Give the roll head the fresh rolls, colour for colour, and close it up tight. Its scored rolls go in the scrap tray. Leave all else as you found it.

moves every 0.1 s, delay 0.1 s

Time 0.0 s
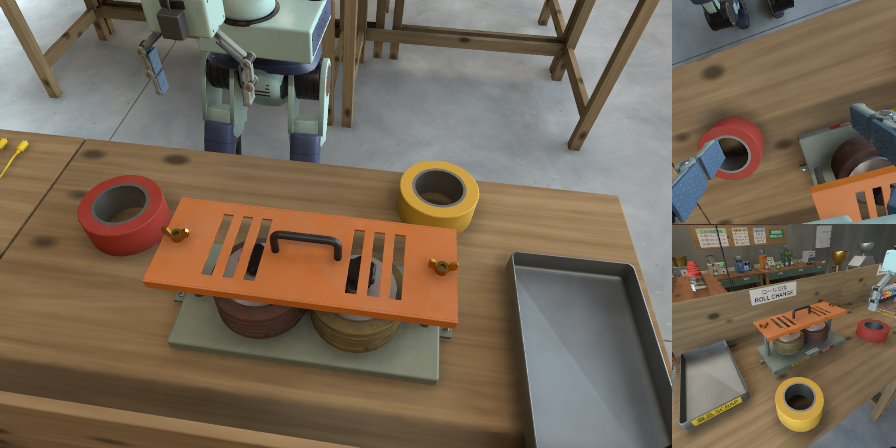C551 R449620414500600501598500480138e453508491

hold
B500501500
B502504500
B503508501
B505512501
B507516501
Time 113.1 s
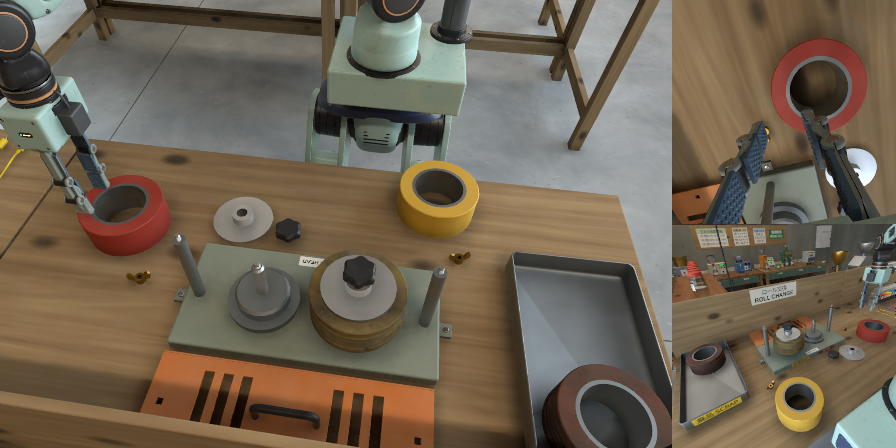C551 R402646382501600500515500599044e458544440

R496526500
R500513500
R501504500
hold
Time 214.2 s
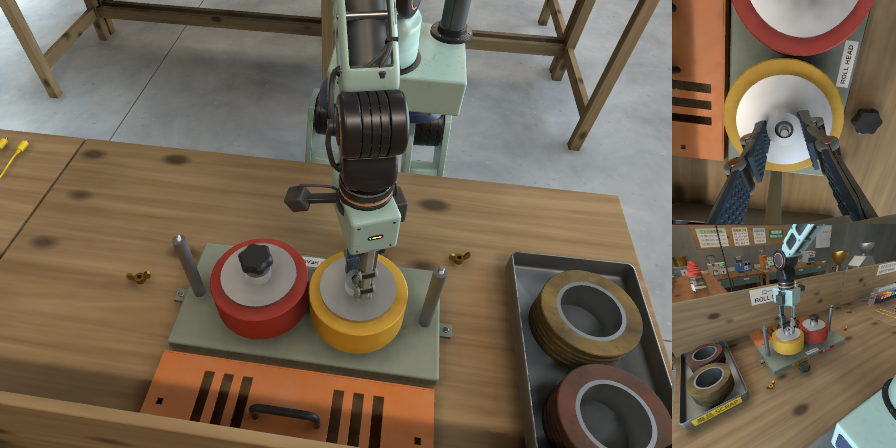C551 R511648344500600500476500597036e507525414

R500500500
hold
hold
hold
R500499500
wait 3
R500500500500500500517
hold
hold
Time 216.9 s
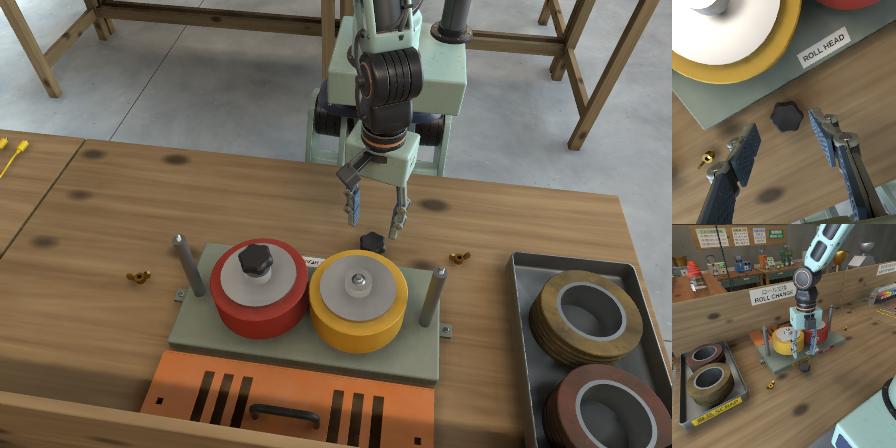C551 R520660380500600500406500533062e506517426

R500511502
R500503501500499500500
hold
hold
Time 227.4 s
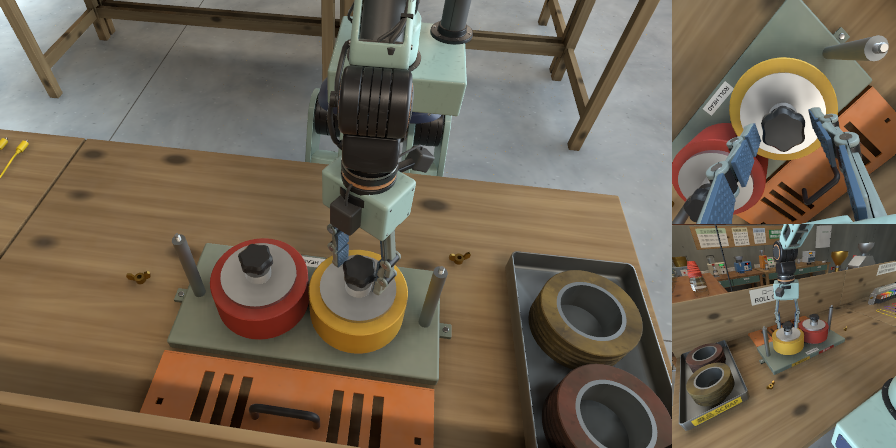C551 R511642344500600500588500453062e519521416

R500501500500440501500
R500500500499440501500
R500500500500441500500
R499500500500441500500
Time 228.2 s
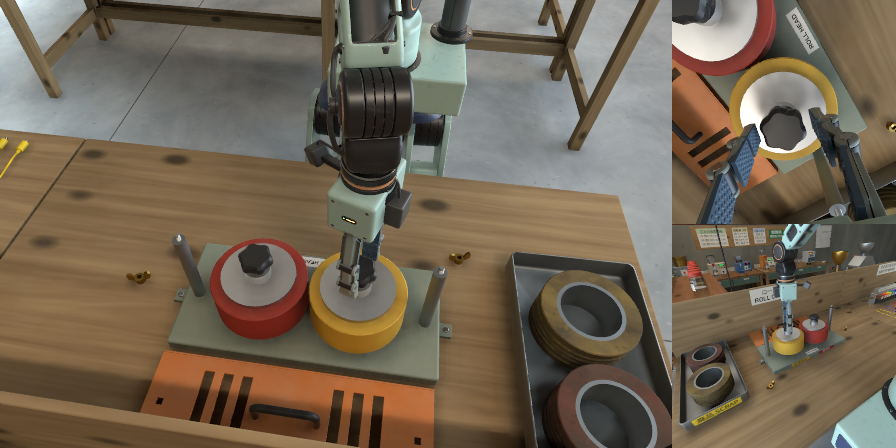C551 R511642344500600500525500597062e505523418

R500500500500441501500
R500501500500441501500
R500501500500441500500
R500500500500440500500
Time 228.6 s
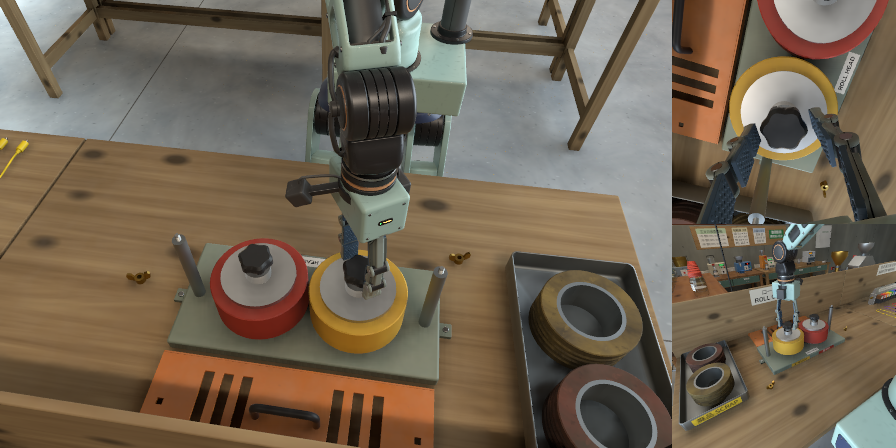C551 R511642344500600500440500580062e498525418

R500500500500441500500
R500500500500444500500
R499500500500465500500
R500500500500488500474
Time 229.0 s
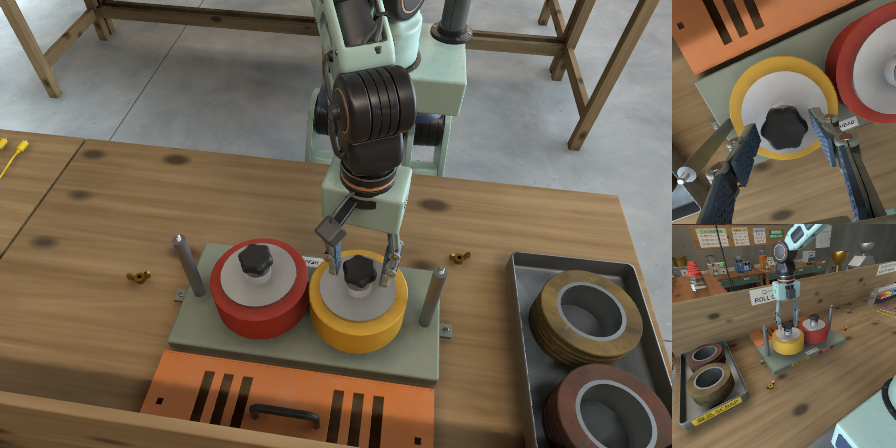C551 R511642344500600500402500519062e491528418

hold
hold
hold
hold
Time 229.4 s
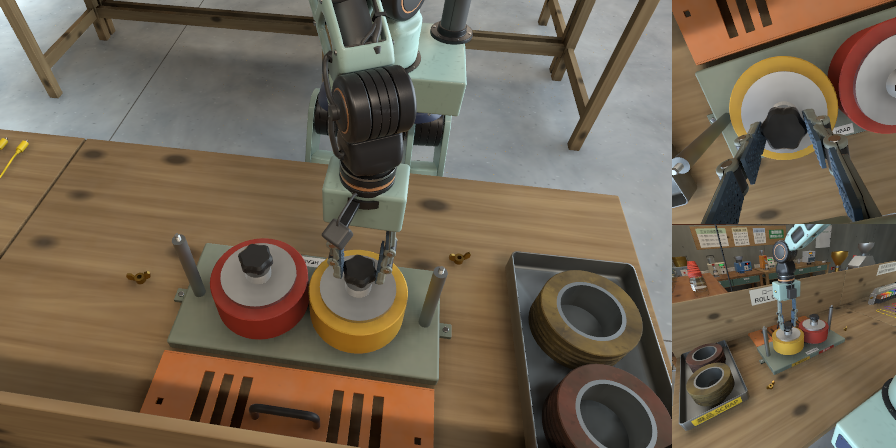C551 R511642344500600500402500518047e491528418

hold
hold
hold
hold
R500500500500525500500
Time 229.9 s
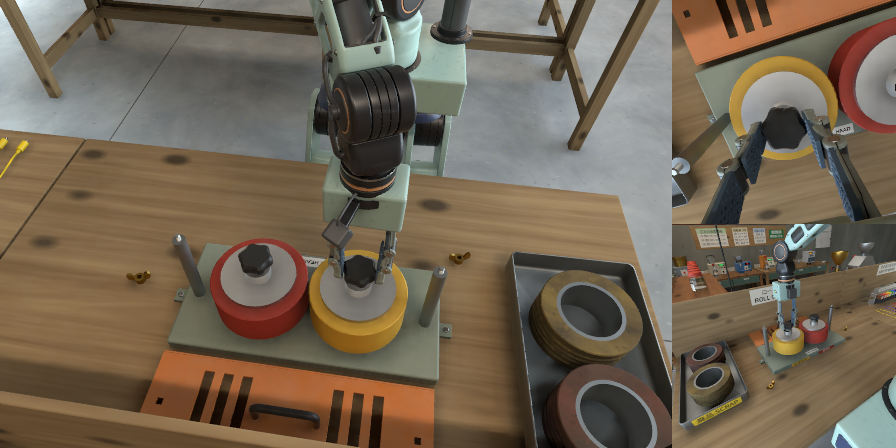C551 R511642344500600500402500518046e491528418

R500500500500550500500
R500500500500559500500
R500500500500560499500
R500500500500559499500
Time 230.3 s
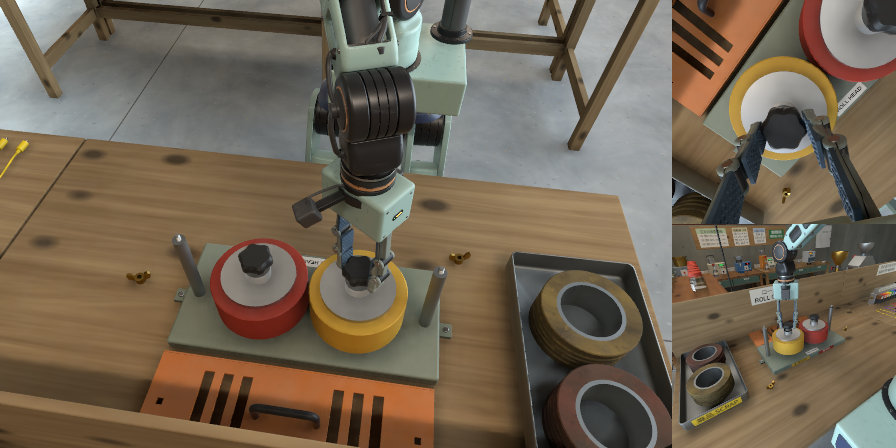C551 R511642344500600500445500583046e499525418

R500500500500560499500
R500500500500560499500
R500500500499559499500
R500500500499560499500
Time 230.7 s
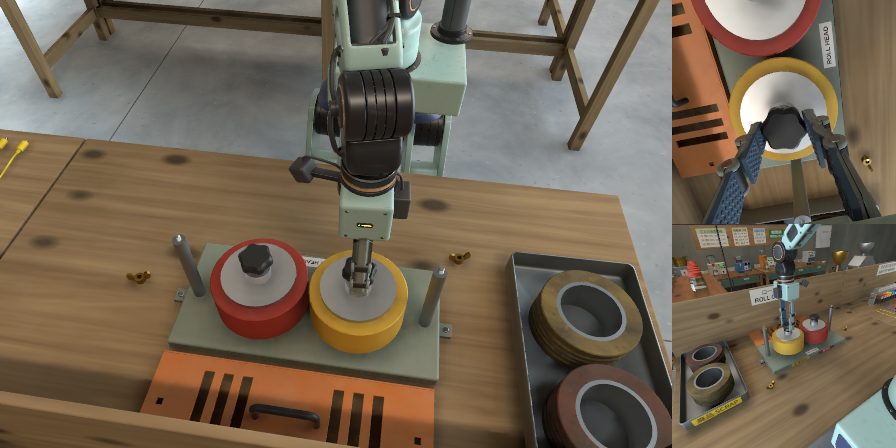C551 R511642344500600500530500595046e507523417

R500500500499561499500
R500500500499560499500
R500500500499559499500
R500500500499559499500
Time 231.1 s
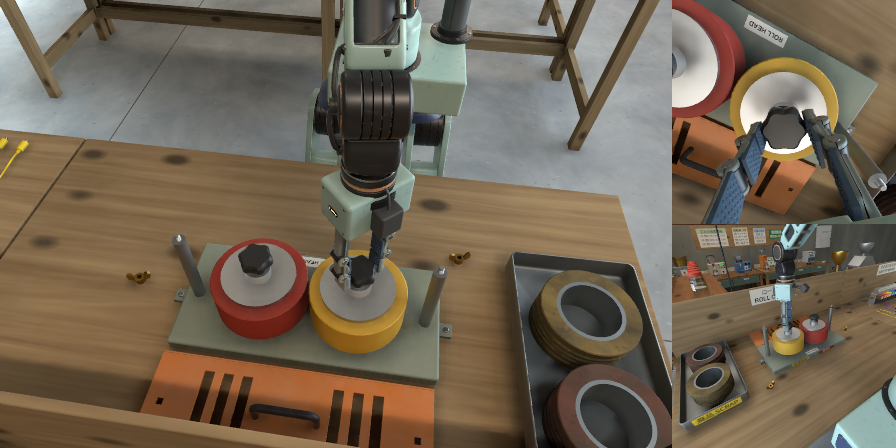C551 R511642344500600500594500535046e514522416

R500500500499559499500
R500499500499560499500
R500499500499560499500
R500499500499559499500
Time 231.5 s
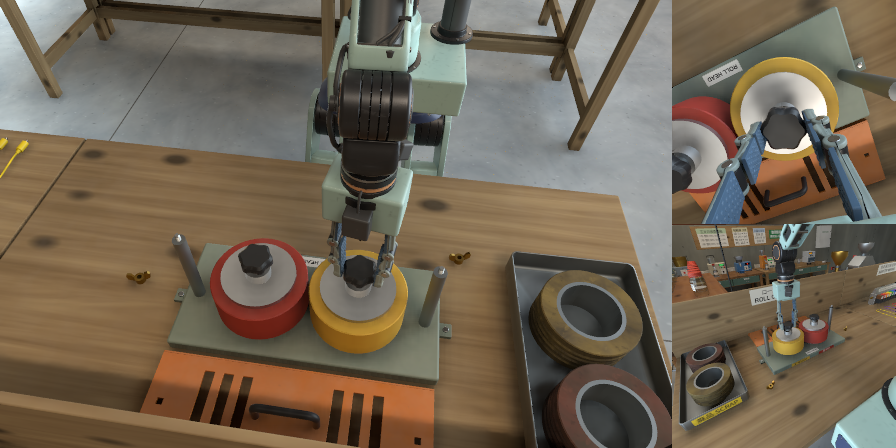C551 R511642344500600501586501449046e520521415

R500499500499560499500
R500499500499561499500
R500499500499560499500
R500499500499559499500
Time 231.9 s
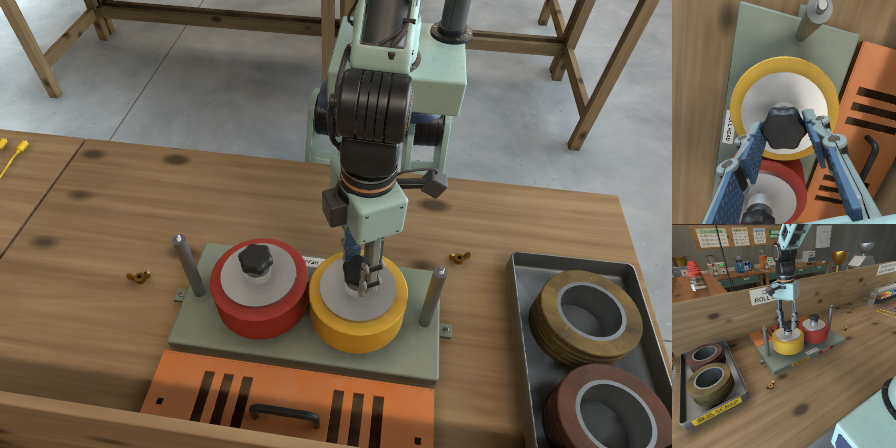C551 R511642344500600501514501401046e526522414

R500499500499560499500
R500499500499560499500
R500499500499560499500
R500499500499560500500e511500500
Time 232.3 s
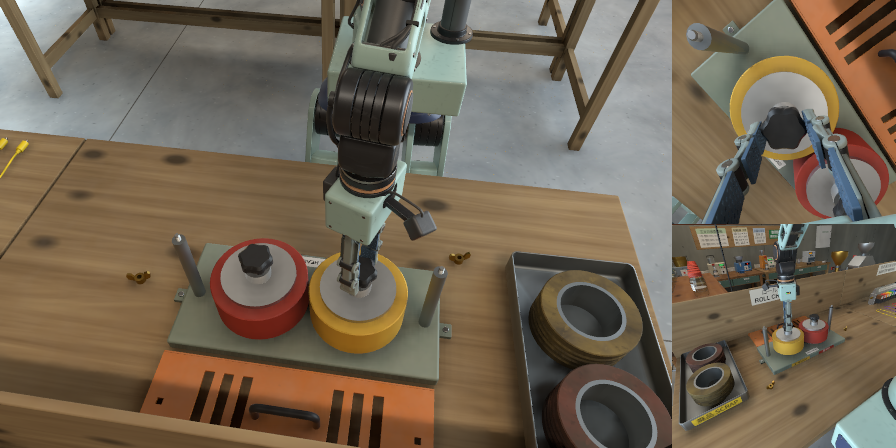C551 R511642344500600501432501427046e533522413

R500499499499560500500
R500499499499559500500
R500499499499556500500
R500499499499535500500
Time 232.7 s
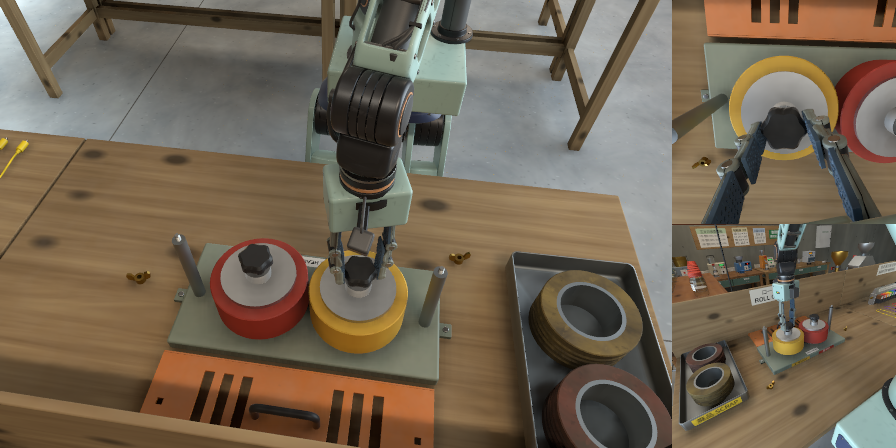C551 R511642344500600501400500506046e538524412

R500499499499513500515
hold
hold
hold
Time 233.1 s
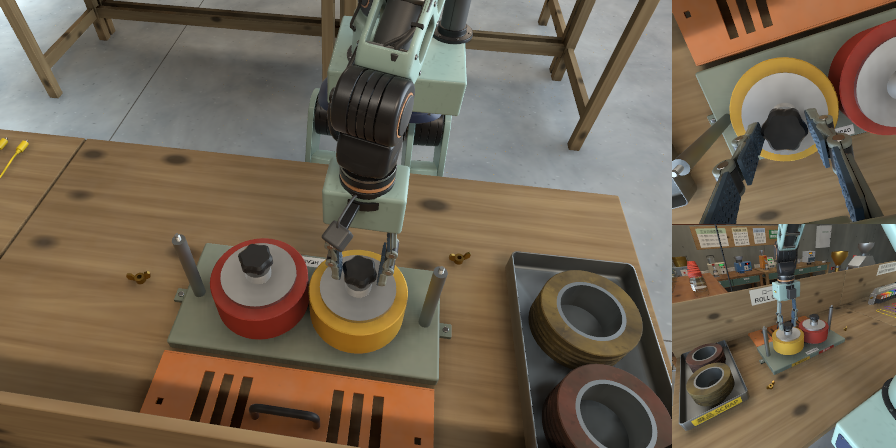C551 R511642344500600500402500518062e539524412

hold
hold
hold
R499500501500475500500
R500500500500450500500
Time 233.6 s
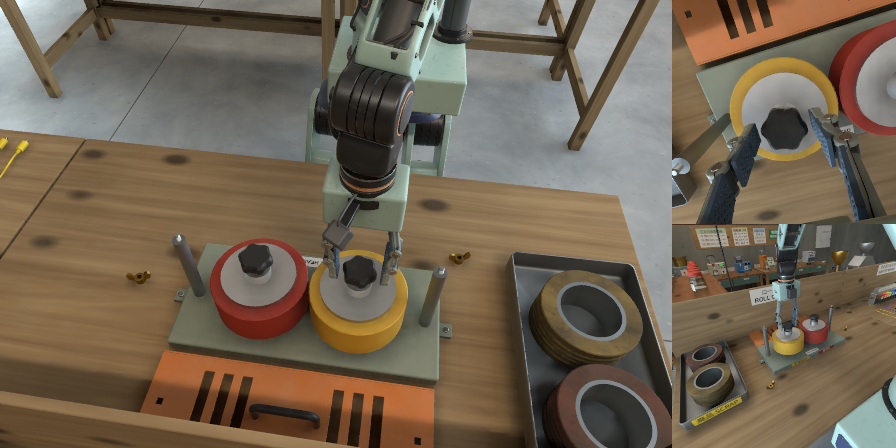C551 R511642344500600500400500503062e538523413

R500500500500441500500
R500500500499441501500
R500500500499440501500
R500500500500440500500
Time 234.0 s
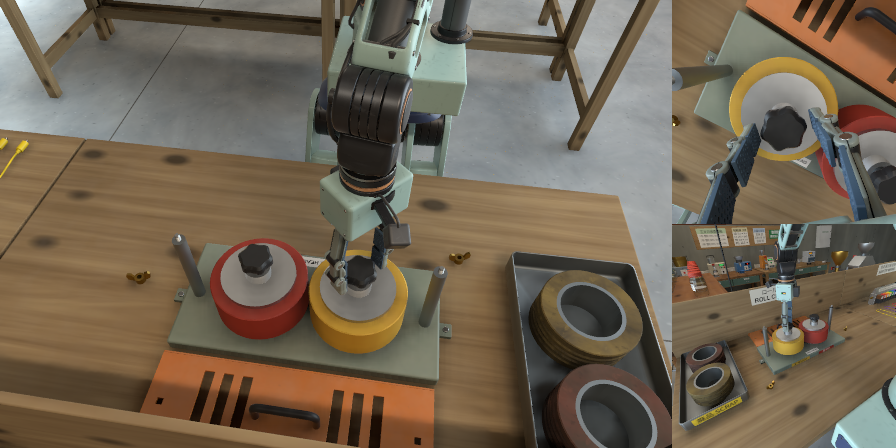C551 R511642344500600500435500424062e531522414

R500500500500441500500
R500500500500441501500
R500500500500441501500
R500500500500441500500
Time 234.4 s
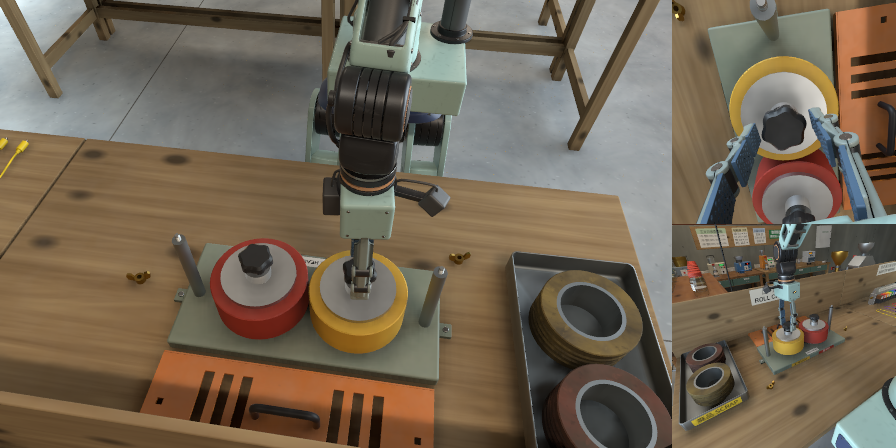C551 R511642344500600500519500402062e525521415

R500500500500440500500
R500500500500440500500
R500500500500440500500
R500500500500440501500
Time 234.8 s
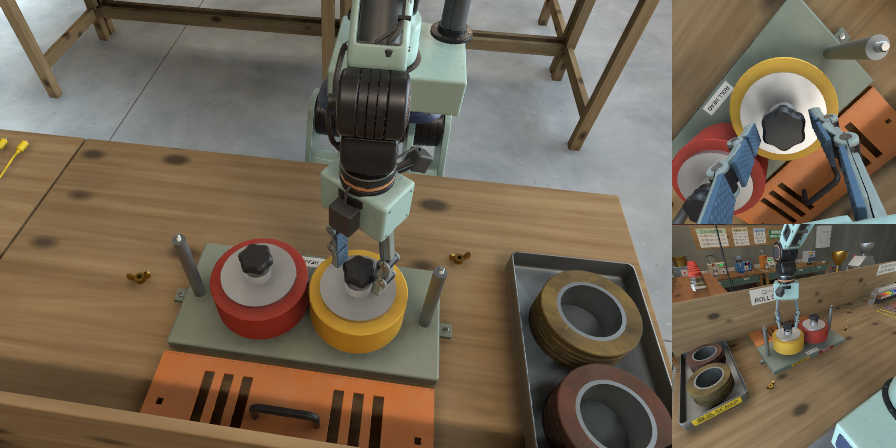C551 R511642344500600500589500454062e519521416

R500500500500441501500
R500500500500440500500
R500500500500441500500
R500500501500441500500
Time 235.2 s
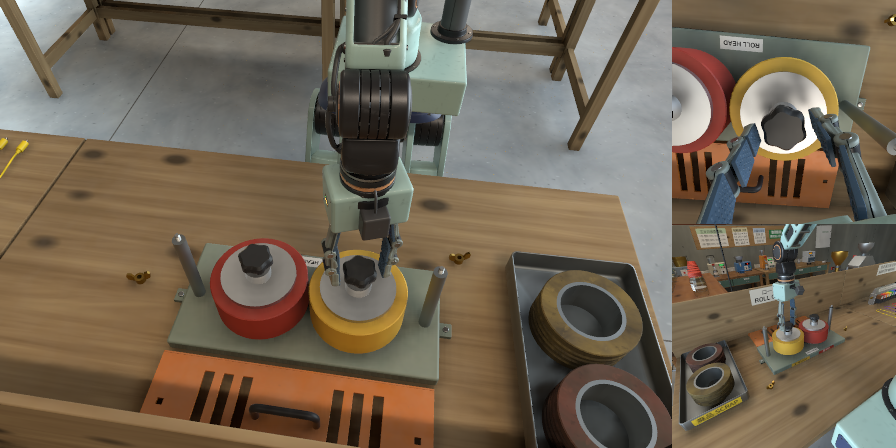C551 R511642344500600500591500541062e513521416

R501501501500441500500
R500501500500441500500
R500500500500441501500
R500500500499441501500e481504502
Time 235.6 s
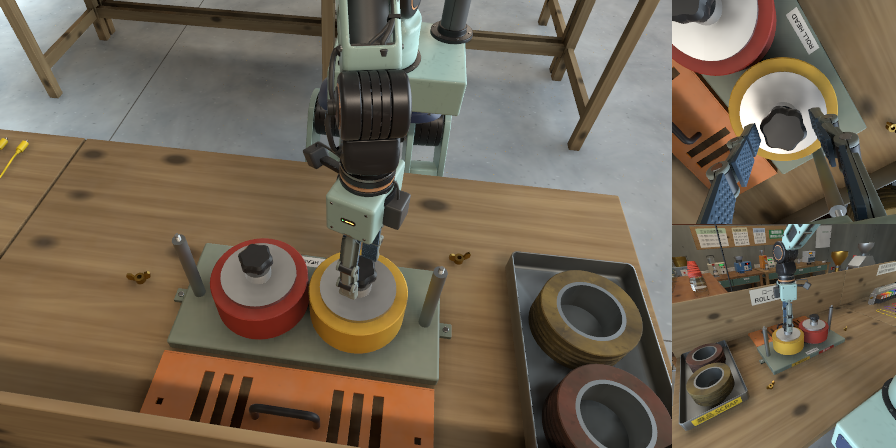C551 R511642344500600500525500597062e506523417

R500500500500441500500
R499500500500441500500
R500500500500440500500
R501501501500440500500
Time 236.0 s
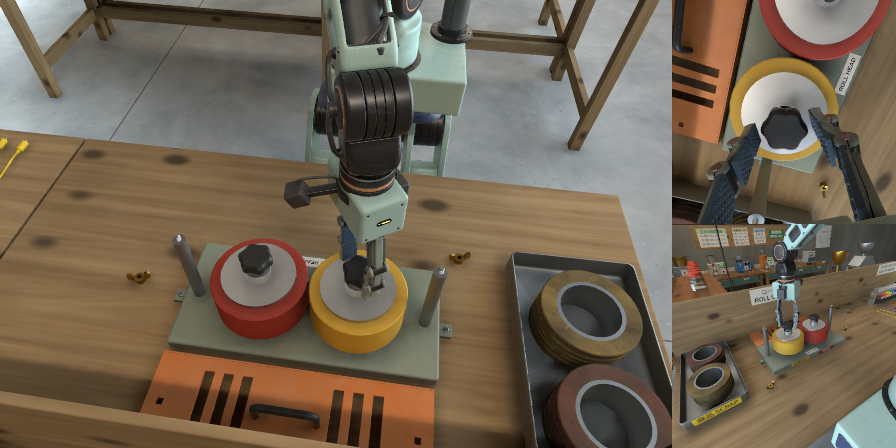C551 R511642344500600500440500580062e498525418

R500501500499441500500
R500500500500445501500
R500500500500465501500
R500500500500487500475
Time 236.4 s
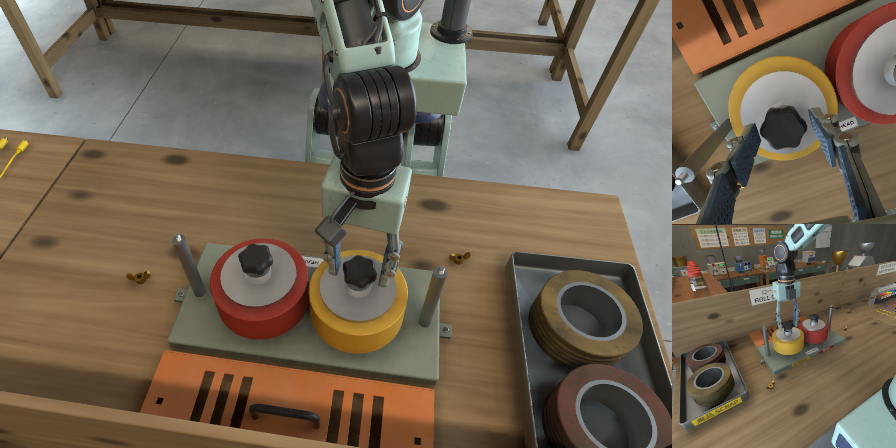C551 R511642344500600500402500518062e491528418

R500500500
hold
hold
hold
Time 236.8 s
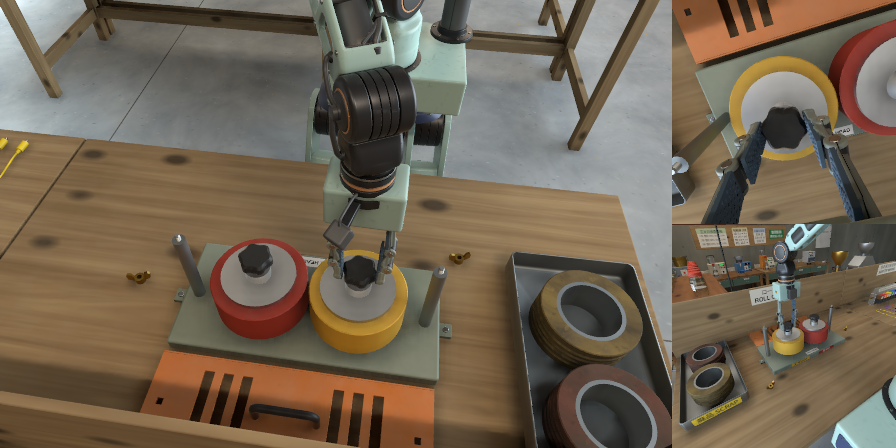C551 R511642344500600500401500516047e491528418

hold
hold
hold
R500500500500525500500
R500500500500549499500
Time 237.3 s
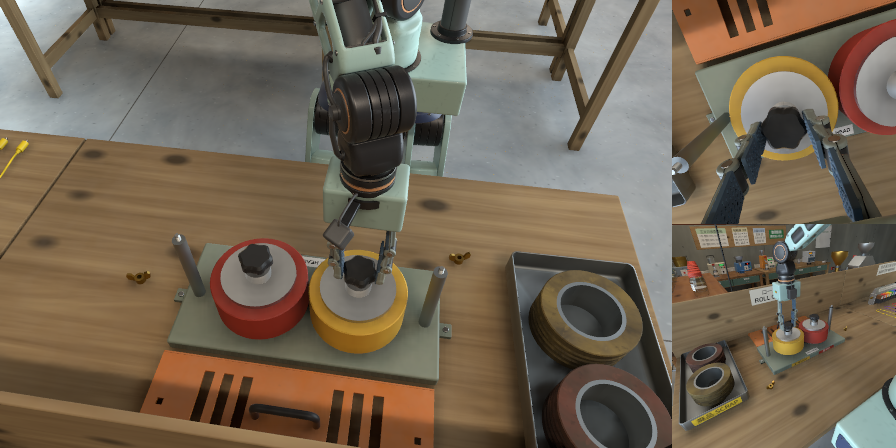C551 R511642344500600500402500521047e493527418

R500500500500557499500
R500500500500558499500
R500500500500558499500
R500500500500558499500
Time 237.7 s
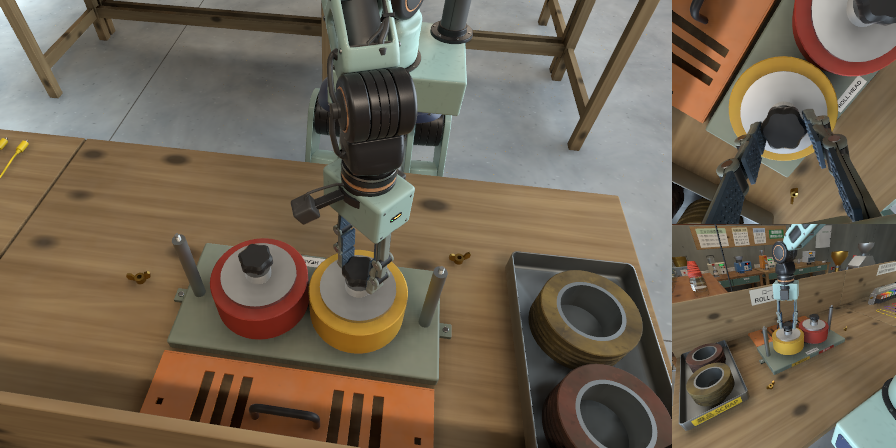C551 R511642344500600500452500588047e501524417

R500500500499557499500
R500500500499557499500
R499500500499558499500
R499500500499558499500
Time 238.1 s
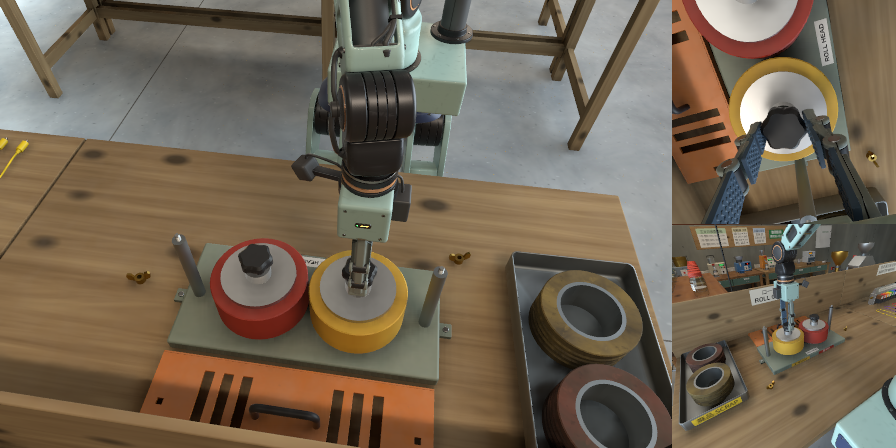C551 R511642344499600501536500593047e508522416

R499500500499557499500
R500500500499557499500
R500500500499559499500
R500500501499558499500
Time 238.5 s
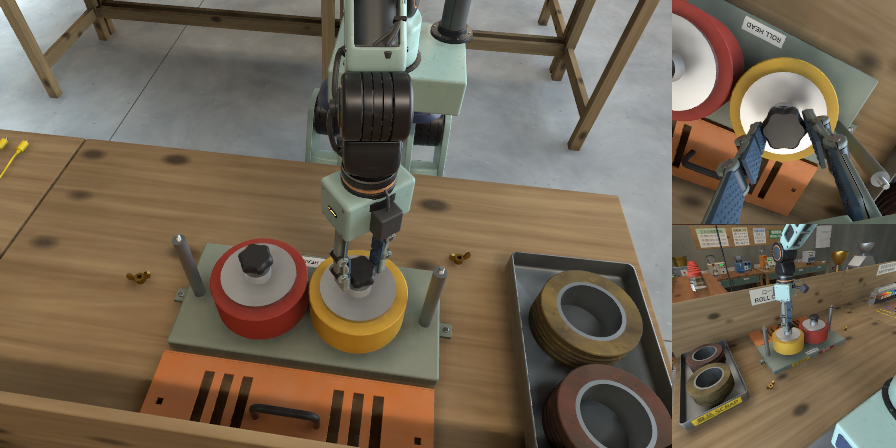C551 R511642344500600501594500533047e514522416

R500500501499557499500
R500500501499558499500
R500500500499558499500
R500499500499558499500
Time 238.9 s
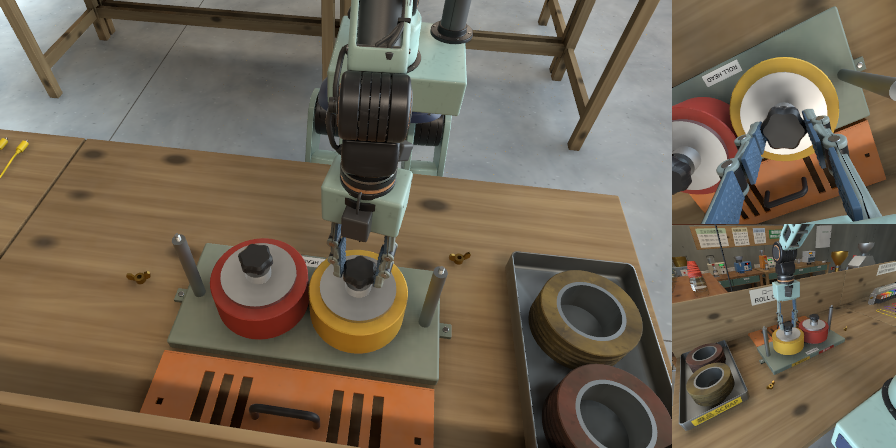C551 R511642344500600501586501449047e521521415

R500499500499558499500
R500499500499557499500
R500499500499557499500
R500499500499558499500
